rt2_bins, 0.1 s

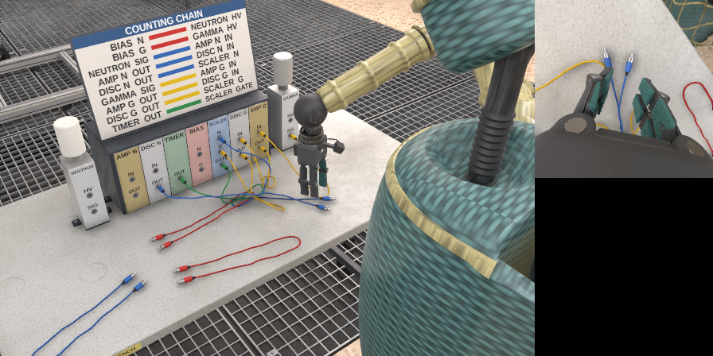R 590 -231 74, -7 -2 -100, -32 95 0, 45. Camera -209 644 961, 61 -53 -59, -67 -74 -3

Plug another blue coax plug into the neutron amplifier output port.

0 128 129 128 128 127 129 153
